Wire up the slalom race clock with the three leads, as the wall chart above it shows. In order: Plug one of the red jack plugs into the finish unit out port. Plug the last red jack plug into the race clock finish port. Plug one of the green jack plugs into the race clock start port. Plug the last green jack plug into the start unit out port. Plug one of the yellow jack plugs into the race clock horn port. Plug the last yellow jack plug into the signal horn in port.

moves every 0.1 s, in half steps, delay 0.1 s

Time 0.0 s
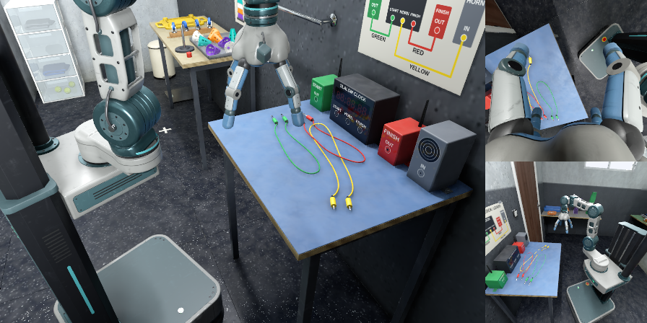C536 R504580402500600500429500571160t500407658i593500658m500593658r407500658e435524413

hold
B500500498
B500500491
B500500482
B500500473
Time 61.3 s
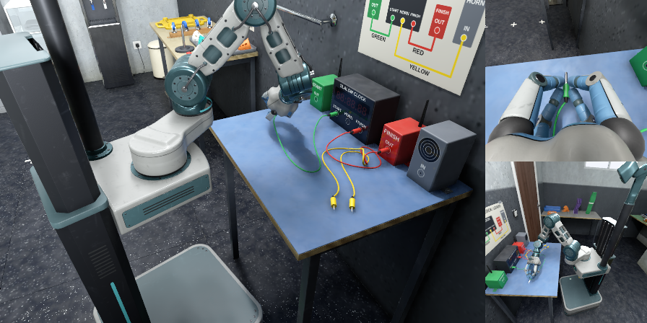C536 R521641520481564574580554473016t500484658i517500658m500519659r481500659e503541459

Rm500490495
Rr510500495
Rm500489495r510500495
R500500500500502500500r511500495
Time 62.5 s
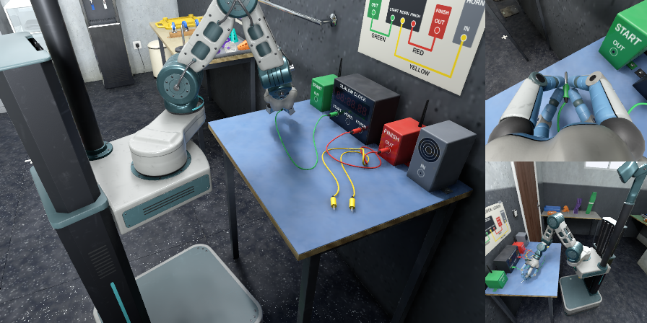C536 R529640527517564575558555439016t500484658i517500658m500518658r481500658e493538464

R528498528498558500500m500486494e436488554
R526496530500558500500m500486493
R526496530500558498500r515500493
R528496530498558498500m500485493
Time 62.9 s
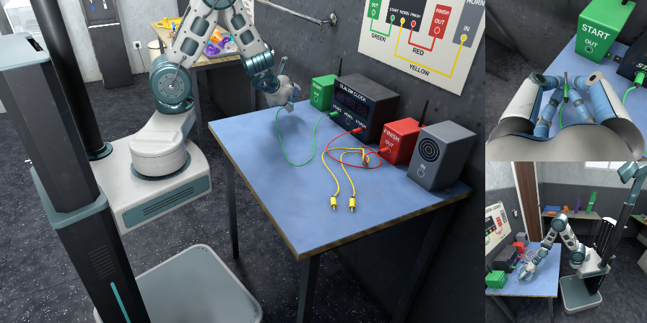C536 R535640532546565561527555421015t500484658i517500658m500518658r481500658e481535474

R528494532498558498500
R530492532498558496500r516500492
R532498530500548496500m500485493
R534506528500536498500m500484492
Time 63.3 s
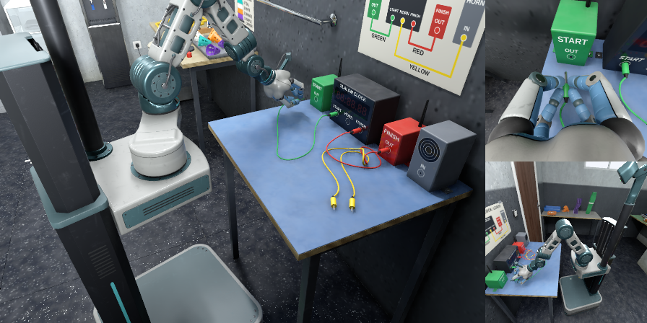C536 R542640538566565538495554416015t500484658i517500658m500518658r481500658e467537489

R534514522498522498500r517500492
R530518516
R518512506r518500491
R508504502
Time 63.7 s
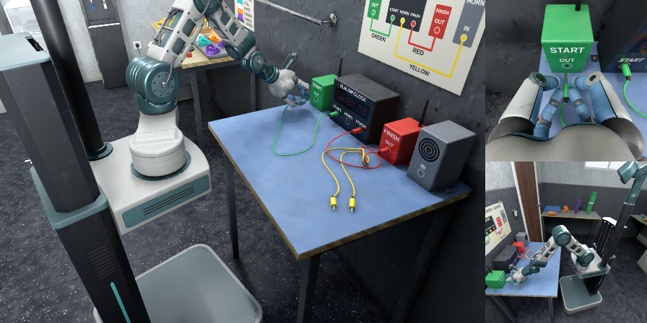C536 R549643542571564529484554417015t500484658i517500658m500518658r482500658e468544498

Rm500483492
R500500500m500483491
R502500500r519500490
R512500502m500483491
R520500504m500482491
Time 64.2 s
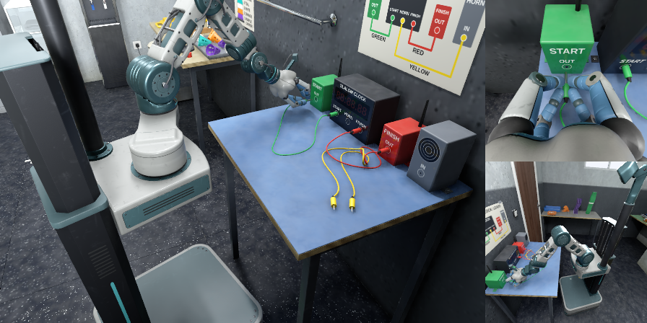C536 R550643542571564529485554417015t500484658i517500658m500518658r482500658e468544498

R520502504
R516500506r520500490
R512500506
R512500504m500482490r520500489
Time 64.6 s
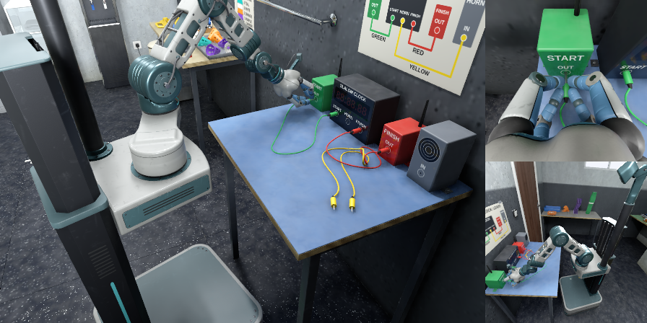C536 R554643543571564529484554417015t500484658i517500658m500518658r482500658e471545499

R512500504r521500489
R512500504m500481490
R516498506
R518498506
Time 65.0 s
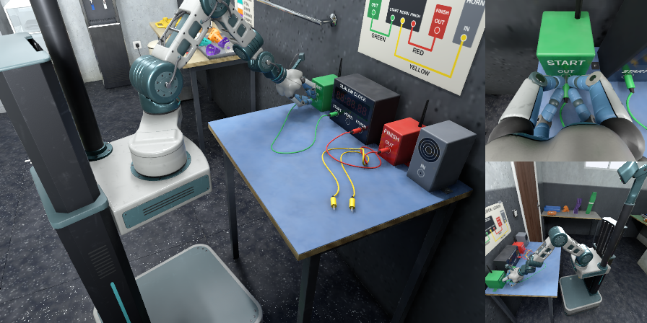C536 R556643544571564529484554417015t500484658i517500658m500518658r482500658e472546499

R514500502500502500500m500481490r521500488
Rr522500488
hold
hold
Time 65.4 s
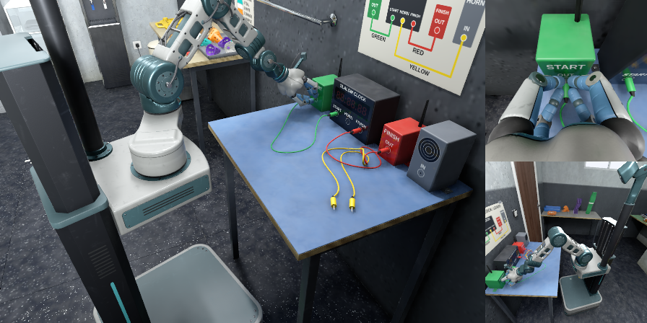C536 R557643544571565528484554417015t500484658i517500658m500518658r482500658e473546499

Rm500506500r494500500
hold
hold
Rm500506499r494500499
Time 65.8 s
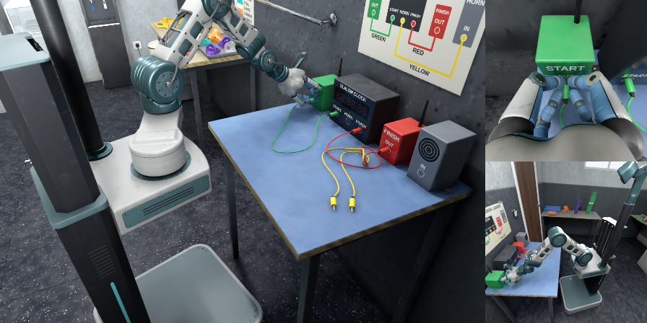C536 R558643544571565528484554417019t500484658i517500658m500522658r477500658e473546499

R500500502m500505500r494500500
Rm500503500
Rr500500501
Rr503500501
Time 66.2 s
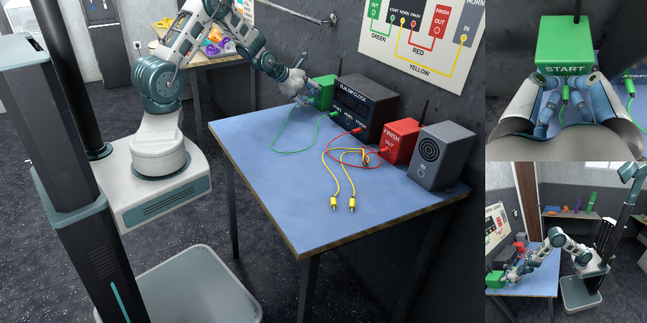C536 R558643545571564528484554417023t500484658i517500658m500526657r472500658e473546500

R500500500
Rr503500500
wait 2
R494500498498500506500
R486502494496500512500r499500499
R482502492494500514500
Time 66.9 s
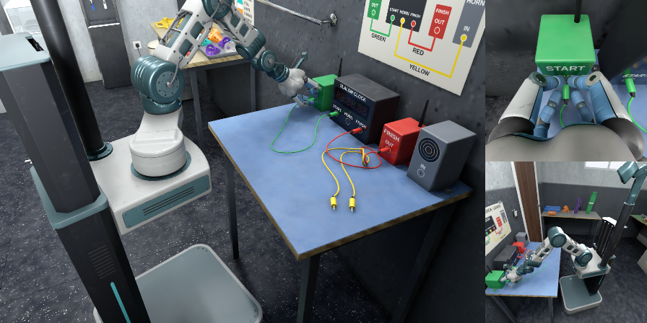C536 R557643544570566528483553417023t500484658i517500658m500527658r475500658e473546499

R482502492494500516500
R480502492494498516500r499500500
R480502492494498518500r499500500
R482502492492500518500
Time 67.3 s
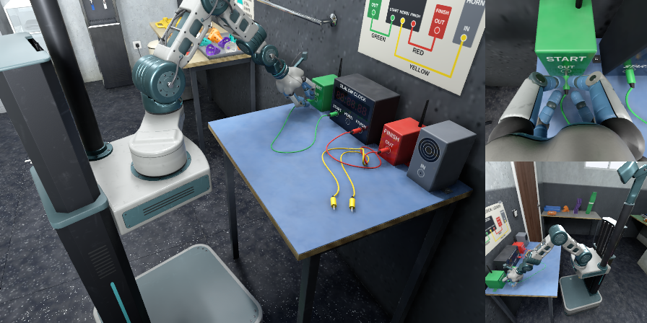C536 R553644543561575525477547415023t500484658i517500658m500527658r475500658e472543497

R484504494492500516500
R488504496494500514500
R494504496496500510500
R498506496496500508500
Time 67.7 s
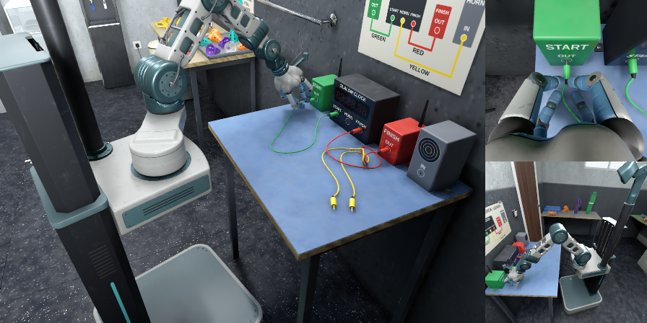C536 R549644541552582521472540413023t500484658i517500658m500527658r474500658e473542496

R498508498496500510500
R500508502498500508500
R504506502498500506500
R506504502
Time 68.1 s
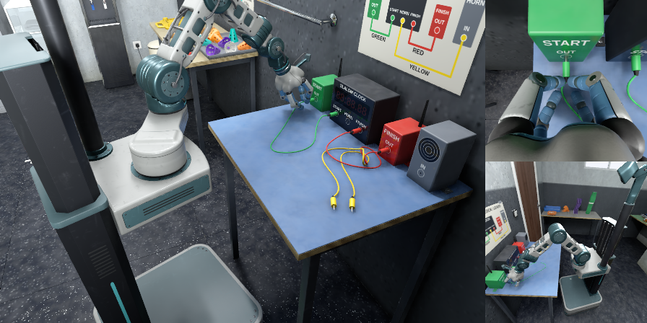C536 R549646541548586519470536412023t500484658i517500658m500527658r474500658e475543497

R510500502500500502500
R514500504
R518498506
R522498508t500499500
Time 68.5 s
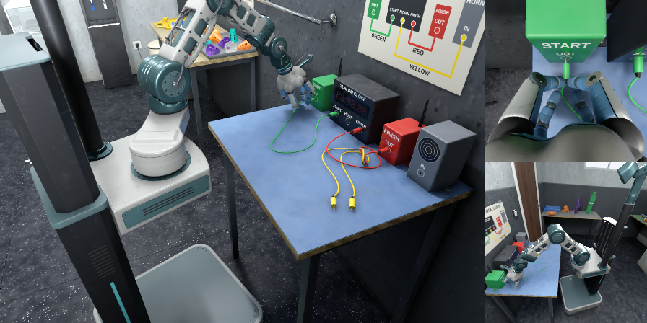C536 R550647542546587519470535411023t500484658i516500657m500527658r474500658e476543497

R528498508i502500501
R534498510i501500501
R532498510
R522496508
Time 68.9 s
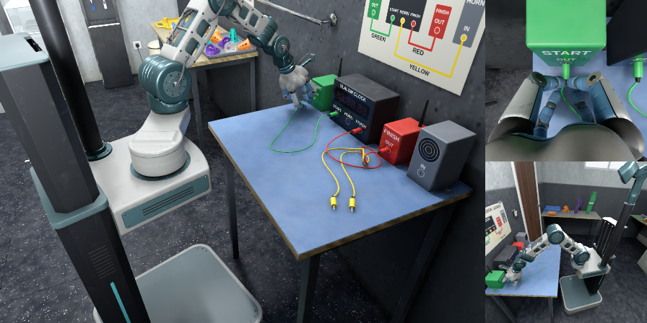C536 R553646543546587519470535411023t500484657i515500657m500527658r473500658e478544497

hold
R520498506
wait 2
R512498502
R504498498
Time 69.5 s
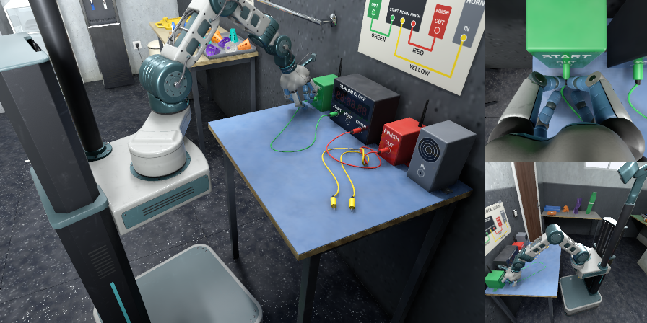C536 R553646543545587518470535411023t500484657i515500656m500527658r473500658e478544497

R498496496
R490490492
R478472490
R470458488
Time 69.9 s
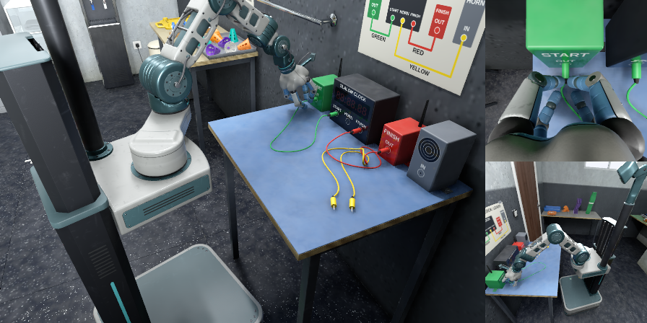C536 R552645542546587519470536412025t500483658i516500657m500527658r473500658e475542496

R470456490
R478466492
R488480496
hold
